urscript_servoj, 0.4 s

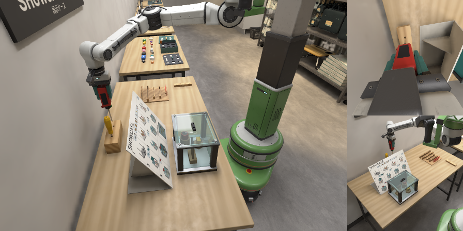R joints 43 88 -103 76 90 -77 141, 947 -139 268, 0 -1 -100, -95 31 0, 46. Torso joints 593. Base. Camera 996 780 768, -33 -73 -60, -90 44 -4
servoj([0.7576, 1.5272, -1.8036, 1.3347, 1.5790, -1.3408, 2.4665])
rq_move(129)
set_torso([0.593])
set_base([0.000, 0.000, 0.0000])

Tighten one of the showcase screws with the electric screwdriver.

servoj([0.7620, 1.5384, -1.7926, 1.3434, 1.5853, -1.3550, 2.4690])
rq_move(156)
